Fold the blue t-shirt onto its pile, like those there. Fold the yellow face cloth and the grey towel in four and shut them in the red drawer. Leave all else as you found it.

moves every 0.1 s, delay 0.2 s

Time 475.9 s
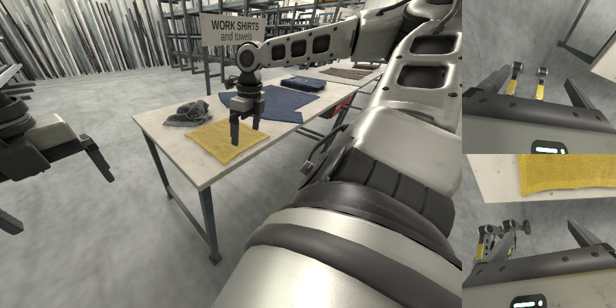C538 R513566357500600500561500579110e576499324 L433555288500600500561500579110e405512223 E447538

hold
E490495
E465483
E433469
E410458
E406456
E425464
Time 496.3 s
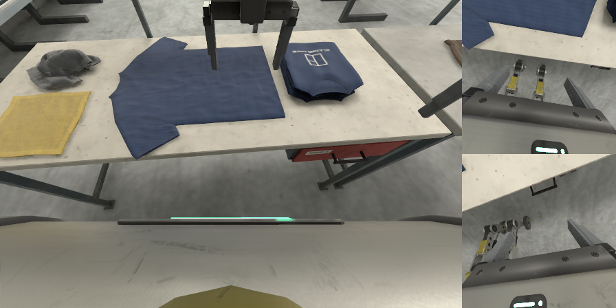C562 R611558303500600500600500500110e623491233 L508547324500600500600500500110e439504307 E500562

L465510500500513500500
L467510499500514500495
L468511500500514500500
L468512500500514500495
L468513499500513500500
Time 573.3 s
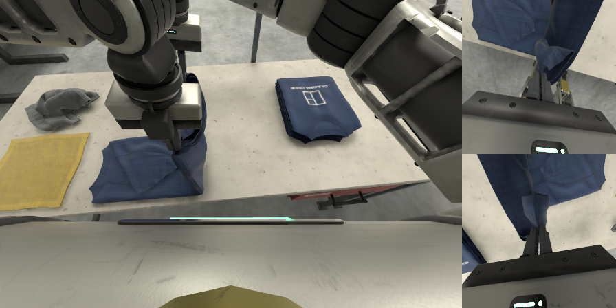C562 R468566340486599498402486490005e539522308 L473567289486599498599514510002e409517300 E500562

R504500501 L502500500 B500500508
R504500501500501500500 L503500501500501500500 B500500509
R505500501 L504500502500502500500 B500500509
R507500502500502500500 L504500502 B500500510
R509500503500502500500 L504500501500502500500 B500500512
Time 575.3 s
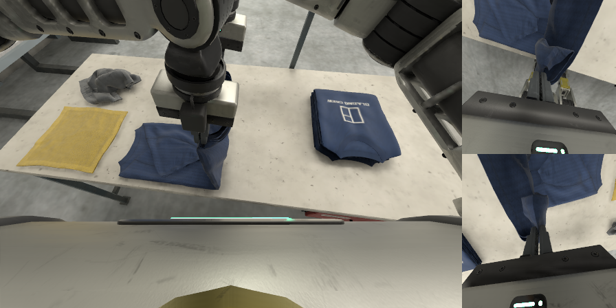C562 R492567344486599501402486510005e563524310 L486567293486599500599514490002e423517306 E500562

R521500501499505500500 L512500502501505500500 B500500525
R521500501499505500500 L513500502500505500500 B500500525
R521500500500505500500 L513500501500505500500 B500500525
R521500499500505500500 L512500501500505500500 B500500525
R521499499500505500500 L512500501500505500500 B500500525
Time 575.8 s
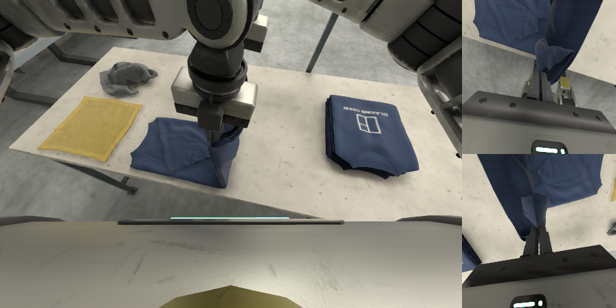C562 R503567345486599502403486519005e573525309 L493567294486599502597514481002e430517308 E500562

R521500499500505500500e520498495 L513500501500505500500 B500500525
R522500498500505500500 L513500501500505500500 B500500525
R522500498500505500500 L512499501500505500500 B500500525
R521499498500505500500 L512499500500505500500 B500500525
R520500497500505500500 L512500500500505500500 B500500524
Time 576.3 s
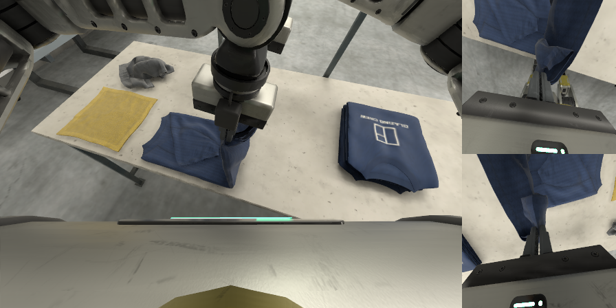C562 R515566344486599504405485528005e583525305 L499566295487599503595514472002e437517309 E500562

R520500496500505500500 L513500500500505500500 B500500524
R521500496500505500500 L513500499500505500500 B500500523
R520500496500505500500 L512500499500505500500 B500500522
R520500496500504500500 L511500499500505500500 B500500522
R519500496500504500500 L511500499500504500500 B500500521
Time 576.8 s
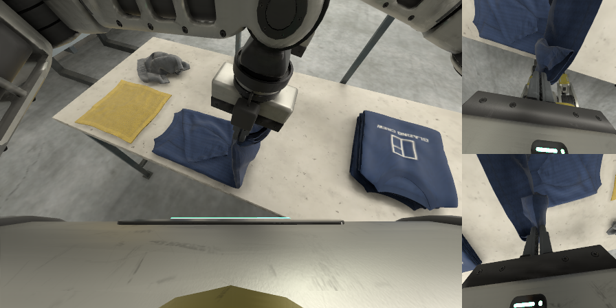C562 R526566342486599505408485537005e593526301 L506566295487599505592514463002e444517310 E500562

R518500496499504500500 L511500499500504500500 B500500521
R517500495499504500500 L511500499500504500500 B500500520
R516500495500504500500 L510500498500504500500 B500500519
R516500495501504500500 L510500498501504500500 B500500517
R516500495500504500500 L509500498501504500500 B500500516
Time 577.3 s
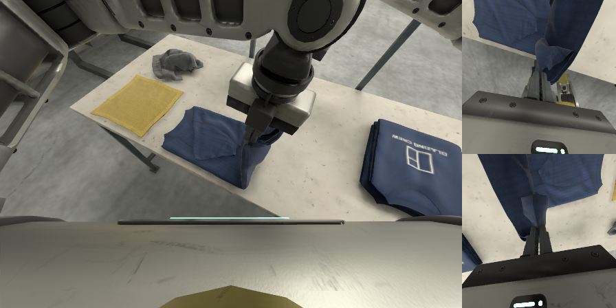C562 R535566340486599506411485544005e601527296 L512566294487599505589514456002e449517310 E500562

R515500496500504500500e510496492 L509500498500504500500 B500500515
R513500496500504500500 L508500499500503500500 B500500515
R512499496500503500500 L508500499500503500500 B500500514
R511500495500503500500 L507500498500503500500 B500500512
R511500495 L506500498500503500500 B500500510
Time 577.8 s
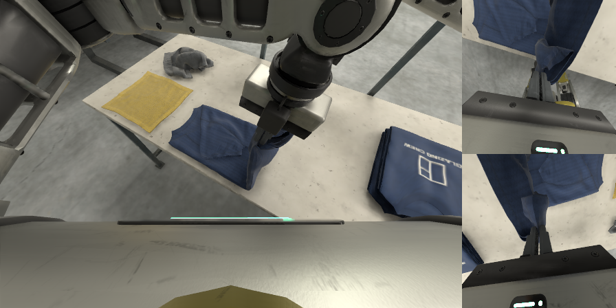C562 R543566337487599507415485550005e607526291 L517566293488599507586514450002e454516309 E500562

R510500496500502500500 L506500498500502500500 B500500509
R509500497500502500500 L506500499500502500500 B500500508
R507500497500502500500 L505500499500502500500 B500500507
R507500497500502500500 L504500499500502500500 B500500506
R506500498 L503499499 B500500504
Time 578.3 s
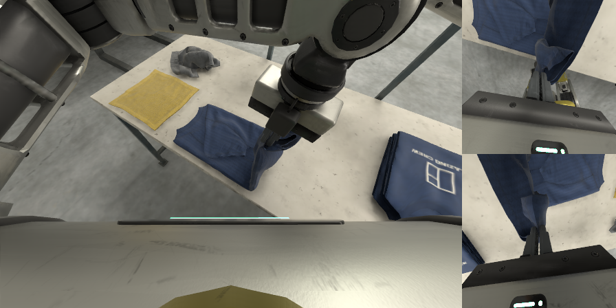C562 R548566335487599508417485553005e611526287 L520567293488599507583514446002e457516309 E500562

R504500498500501500500 L502499499500501500500 B500500503
R503500498 L502500499
R503500499500501500500 L502500500500501500500
R503500499 L502500500
hold
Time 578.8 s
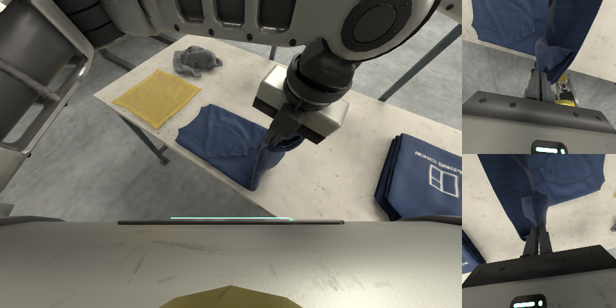C562 R550566334487599508418485555005e612526286 L521566292488599507582514445002e459516309 E500562

hold
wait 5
R495497503500500499500 L496497502
R490494505499500499500 L491494505500500499500e487491501
R488494507499500498500 L488493506499500498500e482488501
R488495507499500498500 L489495506e485488500
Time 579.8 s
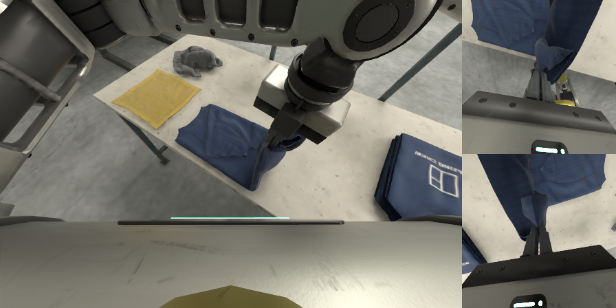C562 R549565335488599508418486555005e610526288 L520566293488599507582514444002e456515309 E500562

R488497507499500498500 L490497506499500499500
R488499507 L489498507
R488500508500500499500 L489500507499500499500
R489502508500500499500 L489502507
R489504508500500499500 L489504508499500499500
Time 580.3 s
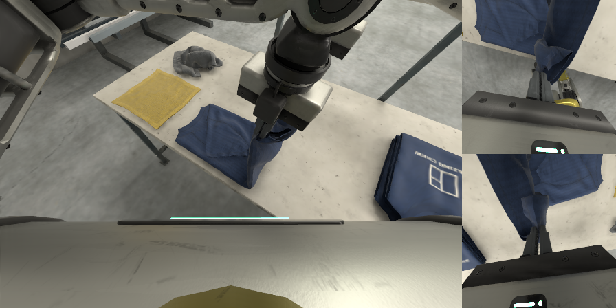C562 R543564339491599506417489555005e604524294 L514564296491599506582511444002e448512309 E500562

R488506508499500499500 L488506508
R487508509499500499500 L488508508500500499500
R488510508 L488509508500500499500
R488511508500500499500 L488510508499499499500
R488511508 L487511508499500499500
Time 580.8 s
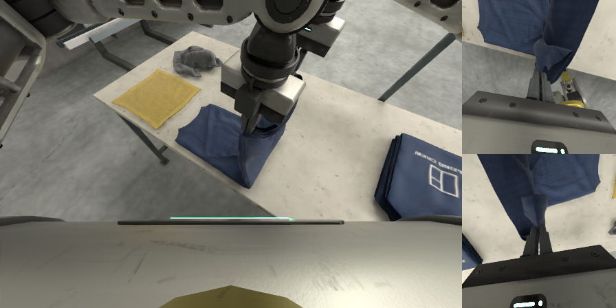C562 R537567343493600504417492556005e597525299 L508567300493600505583508444002e440515309 E500562

R487511508500500499500 L487512509
R488512508499500499500 L487512509500500499500
R488512509499500499500 L488512508
R488512509500500499500 L488512508499500499500
R488512508500500499500 L488512509
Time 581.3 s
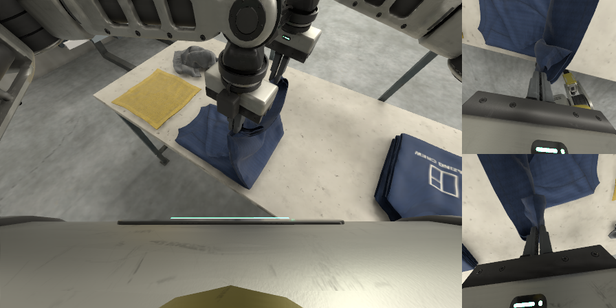C562 R530573347495600503417494556005e589528303 L501573305495600504583506444002e432520309 E500562

R487512508 L487512509499500499500
R487512508499500499500 L487512508
R487512508 L487513508500500499500
R487513508500500499500 L487513508500500499500
R487514508500500499500 L487514508499500499500
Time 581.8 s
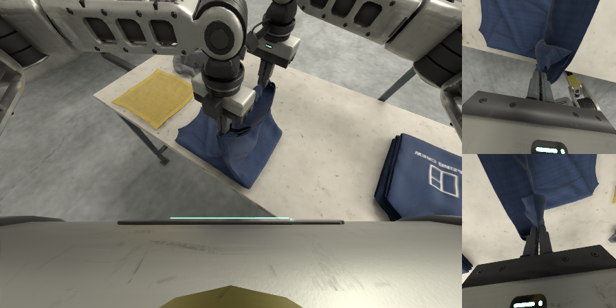C562 R523579352497600502417496556005e581530306 L495579309496600502583504444002e424524307 E500562

R487514508500500499500 L487514508499500499500
R487514509500500499500 L486515509
R487515508499500499500 L486515508500500499500
R486516508 L486515508
R486516508500500499500 L486516508499500499500
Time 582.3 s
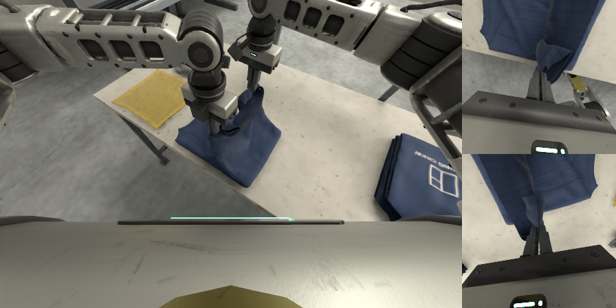C562 R516587356499600501417498556005e571533309 L488587314498600501583502444002e416529304 E500562

R487515508500500499500 L487515508499500499500
R492510505 L492510505
hold
hold
hold
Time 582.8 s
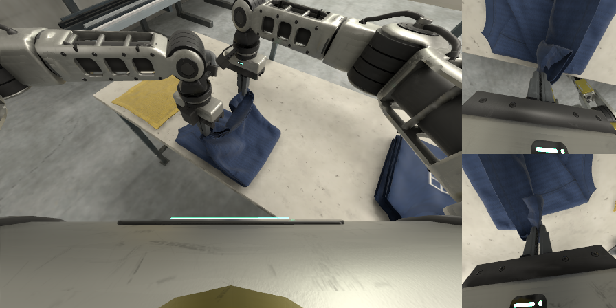C562 R511594360500600500417500556005e563536309 L482594317500600500583500444002e412532302 E500562

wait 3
R501500500 L501500500
B500500502
R502500500 L502500500 B500500504
R502500500500501500500 B500500506
R503500500e502496501 L502500501500501500500 B500500507
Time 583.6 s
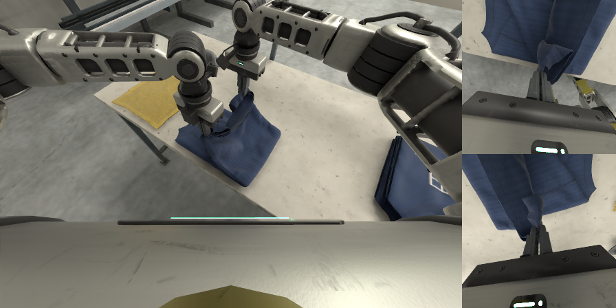C562 R511594360500600500417500556005e563536309 L482594317500600500583500444002e412532302 E500562

R505500499500501500500 L503500501 B500500509
R507499499500502500500 L505500501500501500500 B500500510
R509500499 L506500501500502500500 B500500512
R510500499500502500500 L507500501 B500500514
R511500499500502500500 L507500501500502500500 B500500515
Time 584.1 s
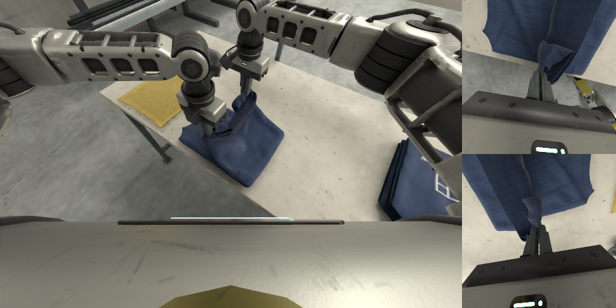C562 R514594359500600500418500558005e566535309 L484594317500600500582500442002e414532303 E500562

R512500499500503500500 L508499501500503500500 B500500516
R513500498499503500500 L510499502500504500500 B500500518
R515500498499503500500 L511500502500503500500 B500500520
R516500498500503500500 L511500501500503499500 B500500521
R518500497500504500500 L512500501500504499500 B500500521
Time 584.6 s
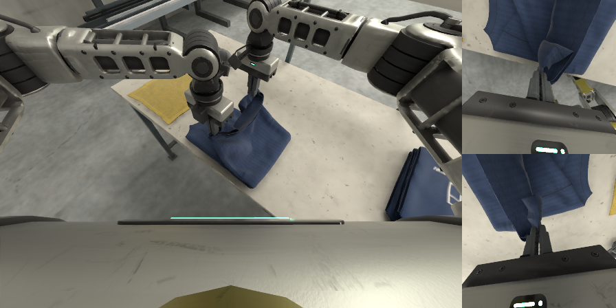C562 R521594358500600500421500562005e572535308 L489594318500600500579500438002e419532305 E500562

R519500496500504500500 L513500501500504500500 B500500522
R520500496500504500500 L514500501500504500500 B500500523
R520500496500504500500 L514500501500504500500 B500500523
R520500495500505500500 L515500500500505500500 B500500524
R521500495500505500500 L516500500500505500500 B500500524
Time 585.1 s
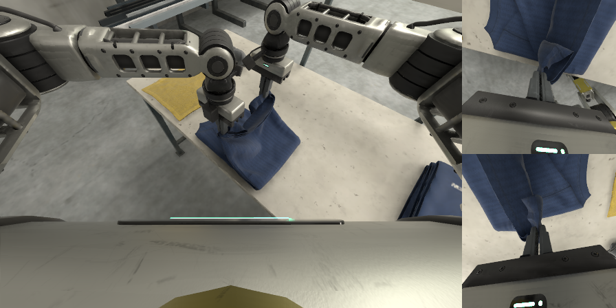C562 R531594357500600500426500567005e582536305 L496594319500600500574500433002e425533307 E500562

R522500495500505500500 L516500500500505500500 B500500525
R522500494500504500500 L516500500500504500500 B500500525
R522500493500504500500e519496491 L516500500500504500500 B500500525
R522500493499505500500 L516500499500505500500 B500500525
R522499492499505499500 L516500499500505500500 B500500524
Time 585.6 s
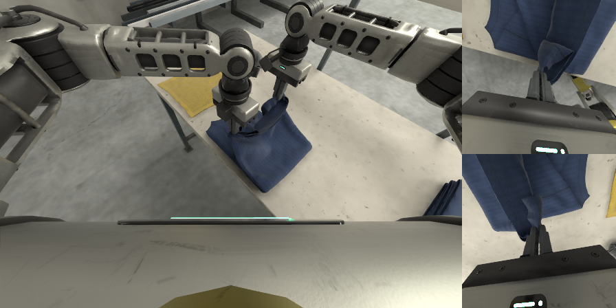C562 R542594353500600500432499574005e592536301 L505594319500600500568500426002e434533309 E500562

R522500492500505499500 L516500499500505500500 B500500524
R522500492500505500500 L516500498500505499500 B500500523
R521500492500505500500 L516500498500505499500 B500500523
R520500491500505500500 L515500498500504500500 B500500522
R519500491500504500500 L515500498500504500500 B500500521
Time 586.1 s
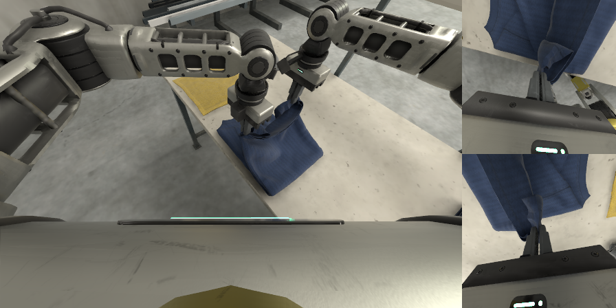C562 R554594349500600500440500580005e601535295 L513594318500600500561500420002e441534309 E500562

R519500491500504500500 L515500497500505500500 B500500520
R518500491500504500500 L514500498500505500500 B500500519
R517500491500504500500 L513500497500504500500 B500500518
R516500492500504500500 L512500497501503500500 B500500516
R515500492500504500500 L512499497501503500500 B500500515
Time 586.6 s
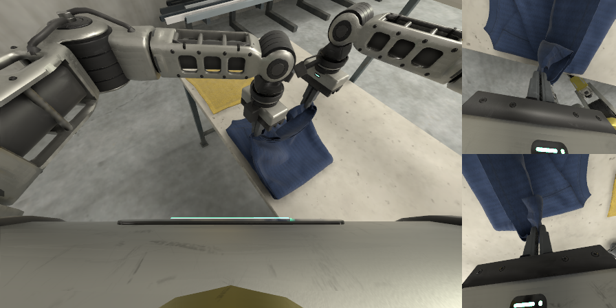C562 R564594344500600500446500584005e609535288 L521594317500600500554500416002e449534309 E500562

R514500492500503500500 L511499498500503500500 B500500513
R512500493499503500500 L509500498500503500500 B500500512
R511500494499503500500 L508500497500503500500 B500500510
R510500494500502500500 L507500498500503500500 B500500508
R509500495500502500500 L507500498 B500500506
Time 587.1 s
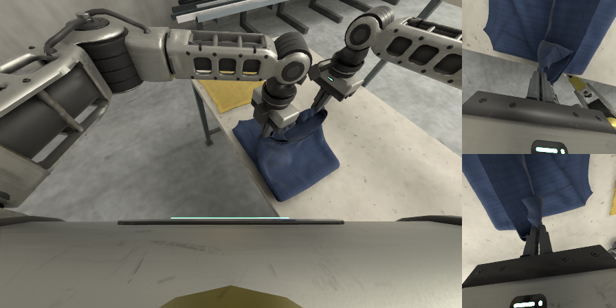C562 R571594341500600500451500587005e614535283 L526594315500600500549500413002e455534309 E500562

R507500496500502500500 L506500498500501500500 B500500505
R505500497 L504500499500501500500 B500500504
R504500497500501500500 L503500499
R503500496 L503500497500501500500 B501500500
R503500493 L503500495500501500500 B504500499
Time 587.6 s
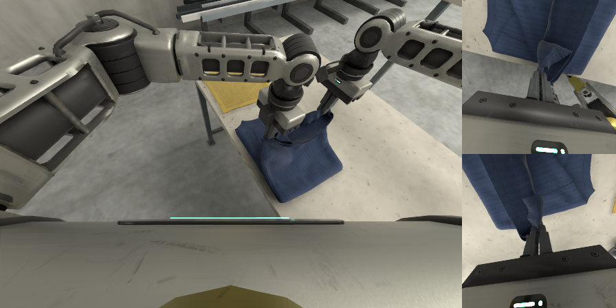C562 R575594338500600500454500589005e616534280 L529594315500600500547500412002e457534308 E500562

R502500491 L502500492 B507500500
R501500490 L500500490e499498500 B510500500
R500500489 L499500488e499496501 B512500500
R500500487e506496492 L500500487 B514500500
R500500486 L500500486 B515500500
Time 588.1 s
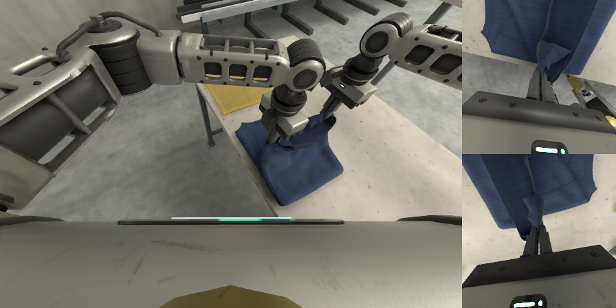C562 R575594334500600500454500589005e619534276 L530594310500600500546500411002e458534309 E500562

R500499486 L500499486 B515500500
R500501485 L500501486 B514500500
R500500487 L500500488 B512500500
R500500490 L500500490 B510500500
R500500493 L500500492 B507500500
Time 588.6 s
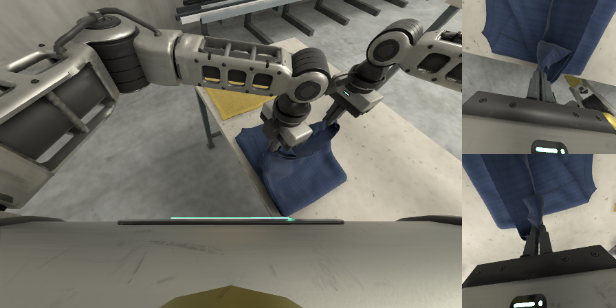C562 R575593326500600500454500589005e622532271 L530594302500600500546500411002e458534308 E500562

R500500496 L500500495 B504500500
hold
hold
hold
hold
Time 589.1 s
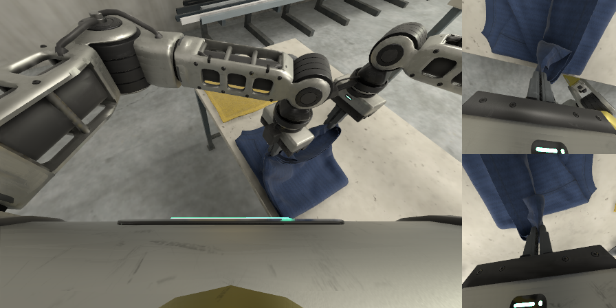C562 R575594324500600500454500589005e622532270 L530594301500600500546500411002e458534309 E500562

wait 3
R498505504499500499500 L498505504499500499500
R495510508498500499500 L496510508498500499500
R494512510497500499500 L494512511497500499500
R495512511497500498500 L494512511497500498500
R495512510497500498500 L495512510497500498500
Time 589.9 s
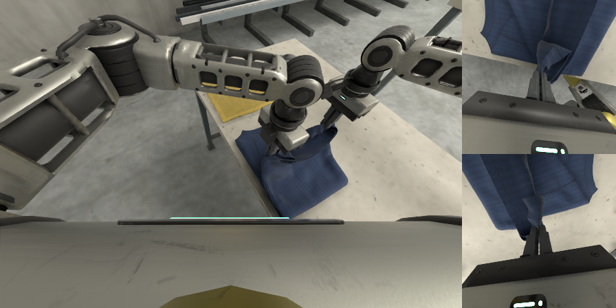C562 R574597327501600497454503589005e620534274 L528597304501600498546497411002e456536308 E500562

R495511510497500498500 L495512510497500498500
R495511510497500499500 L495511510497500498500
R495511510498500499500 L495511510497500498500
R495511509498500498500 L495510509497500499500
R495510509497500498500 L495510509497500499500
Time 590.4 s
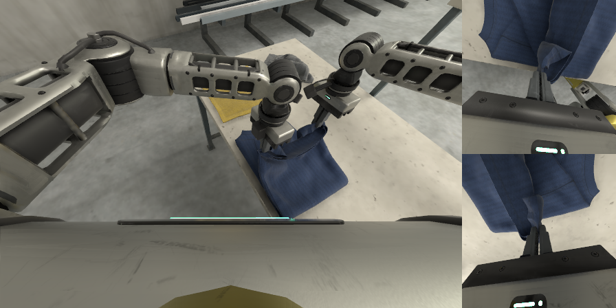C562 R571603332504600491454509588005e614537282 L526603309505600492546491412002e452540308 E500562

R495510509497500499500 L495511509497500498500
R495510509497500499500 L495511510497500498500
R495510509497500498500 L496510509497500498500
R495510509497500498500 L496509509497500499500
R496510509498500498500 L495509509497500499500
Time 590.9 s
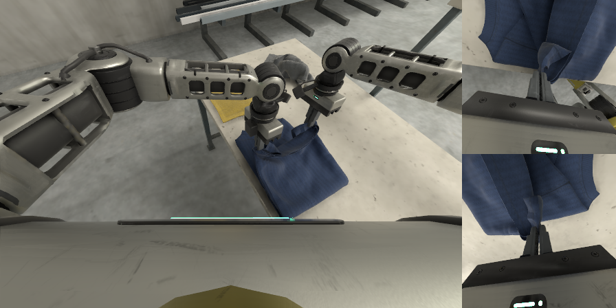C562 R569608337507599486455516588005e607540289 L523609314507599486545484412002e449544307 E500562

R496510509498500499500 L495510509497500498500
R495509509498500499500 L495510509498500498500
R495509509498500499500 L495509509498500499500
R495509509498500498500 L496509509497500499500
R496509509497500498500 L496509508497500499500
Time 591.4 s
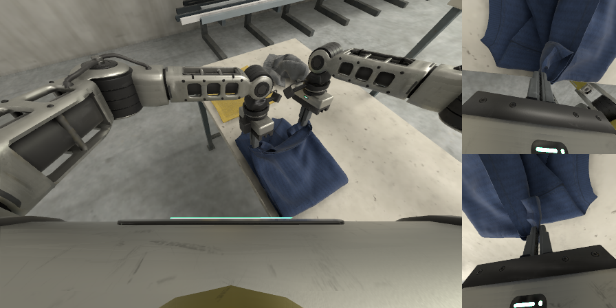C562 R566614342509598481455521587005e600543294 L520614319510598481545479413002e448547307 E500562

R496509509497500499500 L496509508498500498500
R496509508498500499500 L495509509498500498500
R495509508498500499500 L495509509497500499500
R495509509498500498500 L496509508497500499500
R495508509498500498500 L496508508498500499500
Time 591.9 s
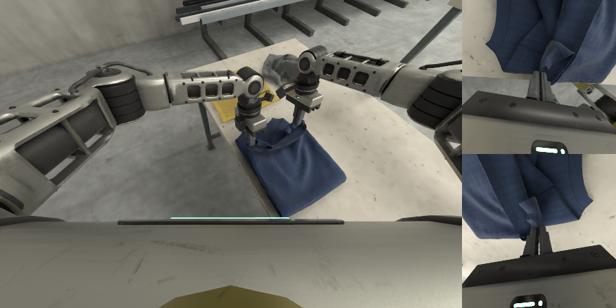C562 R564619347512596477456526586005e591546299 L518619323512596476544473414002e448551306 E500562

R496508508498500499500 L495508508498500498500
R496508508497500499500 L496508508497500498500
R496508508497500499500 L496508508497500499500
R495508508498500498500 L496508508498500499500
R496507507498500498500 L496507507498500499500
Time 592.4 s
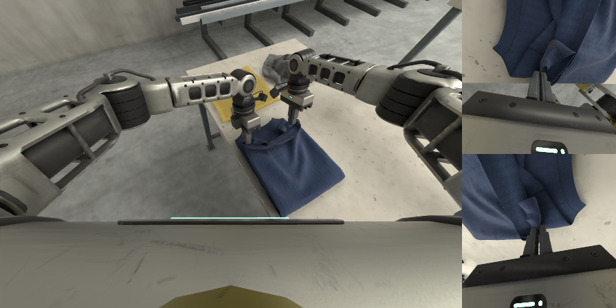C562 R561623351514595472457532584005e579548303 L516623328515595472543468416002e450553304 E500562

R497504505 L497505504
R499502502
hold
hold
hold
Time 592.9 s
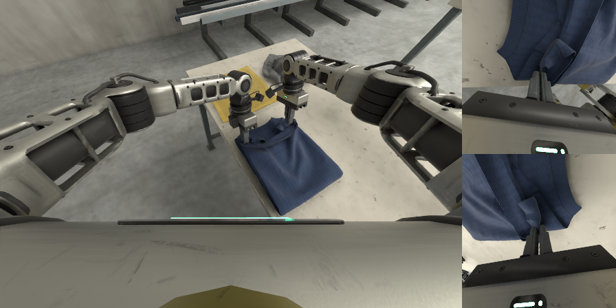C562 R560625353516594470457534584005e572550305 L515625329516594470543466416002e451554304 E500562

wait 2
R499499502500500500505 L499499502500500500510
R498499503500500500514 L498499504500500500516
R498499504 L498499505
R498499504500500500509 L499499504499500500510
R498499504 L499499504
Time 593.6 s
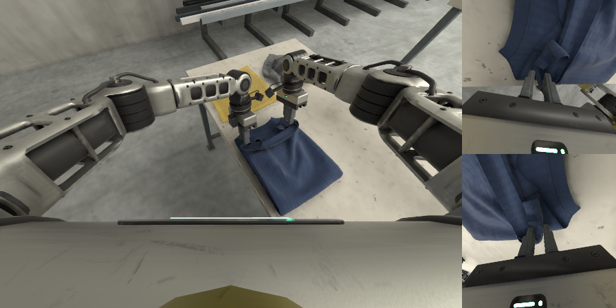C562 R560625354516594470457534584019e570549305 L514625331515594470543466416018e451554304 E500562

R498499504 L498500504
hold
R499500501
hold
hold
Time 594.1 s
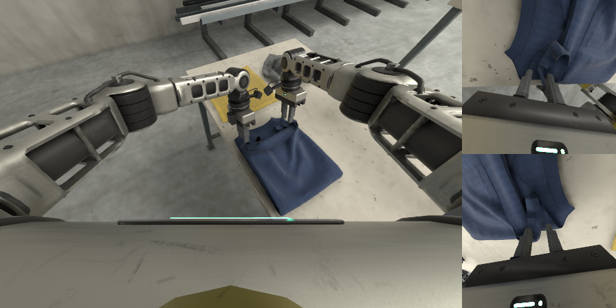C562 R559624356516594470457534584028e566549306 L513625332516594469543466417028e452554304 E500562

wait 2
R500491500502500502500 L500490499503500501500
R500483499505500503500 L501481499506500502500e488486507
R502481497506500503500 L502481498507500503500
R502487494506500504496e536490492 L504487495507500503496
R504494490508500505500 L506494491508500504500
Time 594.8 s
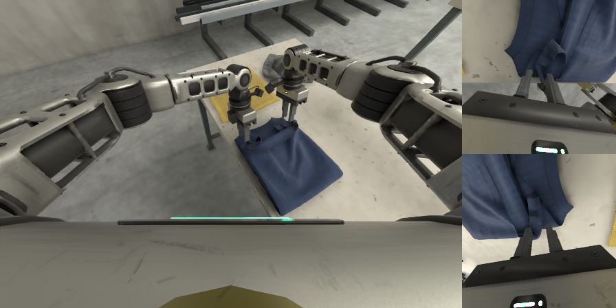C562 R559620355513596474456529585028e577546304 L514620332514596475544471415028e448549306 E500562

R506499484510500505497 L509498486510500505497
R509501476511500506500 L514500479511500506500
R511501471511500506496 L517501474512500506496
R512501468511500507500 L519501471512500506500
R512501469511500507496 L519501472511500506496
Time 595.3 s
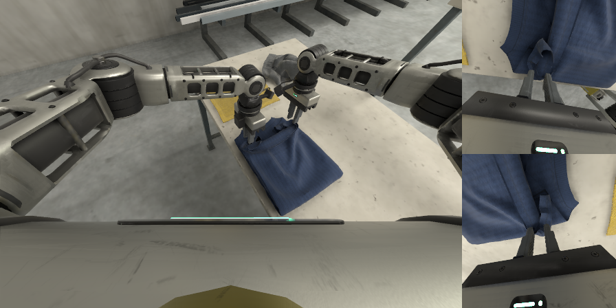C562 R562618347505600491455510589017e602544292 L519617324505600492546491411017e450546307 E500562

R510501474511500506500 L515501476511500506500
R507502480511499506500 L511502482511500506500e522496497
R505506486508499504500 L507507488508500504500e518498497
R504512490504500502500 L505512492504500502500
R503518493502500502500 L503518494502500501500
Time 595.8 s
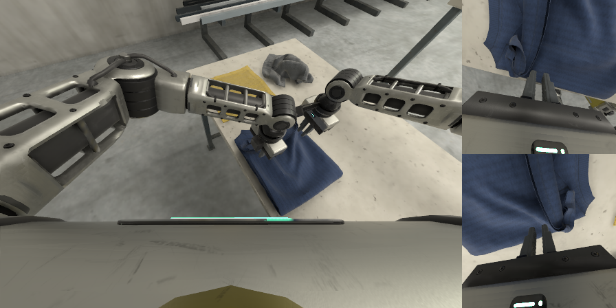C562 R568619333493599512454486588013e618543275 L527619312494599513545514412013e461545306 E500562

R502521495502500502500 L503521495502500501500
R502520496503500501500 L502519496503500502500
R501515498503500501500 L501514498503500502500
R499508503 L498508502
R497503507 L496503507
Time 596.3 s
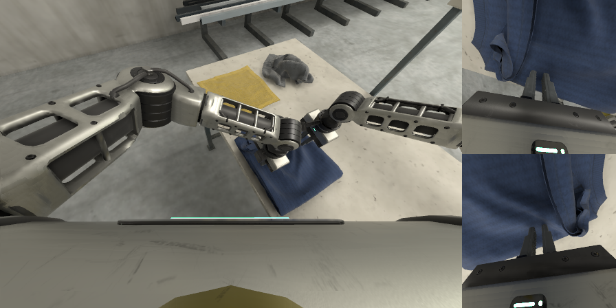C562 R569628330491598517455480587013e619546271 L528628309491598518545520413013e466550303 E500562

R493500513 L493501513
R491500518 L491501518
R489501521e487502518 L489501521
R488501522 L489500522
R489500522 L489500523
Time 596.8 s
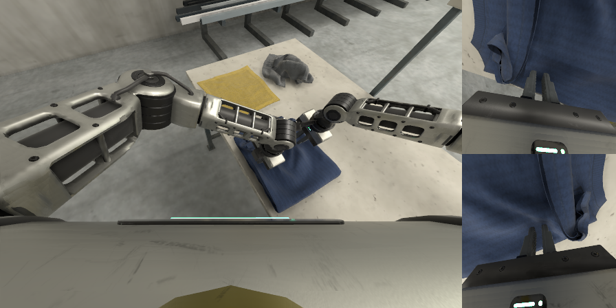C562 R565630337490598518455480587013e614548277 L524629316491598519545521413013e462550304 E500562

R489500521 L489501522
R490500520500500500500 L489501520e493496503
R490501519499500500500 L490501519499500499500e493496503
R490501520499500499500 L490501519
R490501520499500499500 L490501520499500499500
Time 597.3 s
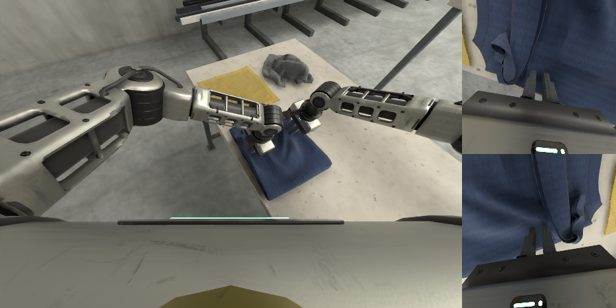C562 R560630347490598517455480587013e606550286 L519629326491598519545521413013e458548305 E500562

R490501520499500499500 L490501521499500499500
R490501520499500499500 L490501520498500499500
R490501519499500499500 L490501519
R490501518499500499500 L490501518499500500500
R492501517499500500500 L492501516499500500500
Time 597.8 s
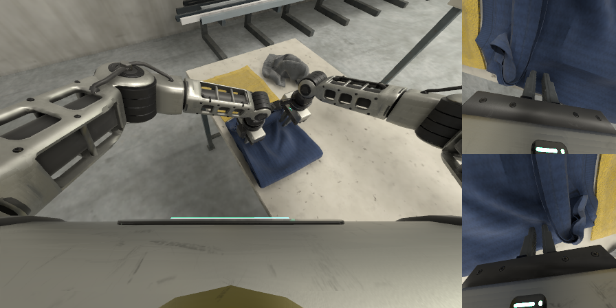C562 R555630358492599515455483588013e595551294 L514630337493599516545517412013e455548306 E500562

R493501515499500500500 L493501515499500499500
R494500512499500499500 L494501512499500499500
R495500509498500499506 L495501509498500499505
R497498507497500498500 L497498506497500498500
R498496505496500497505 L498495504495500498506
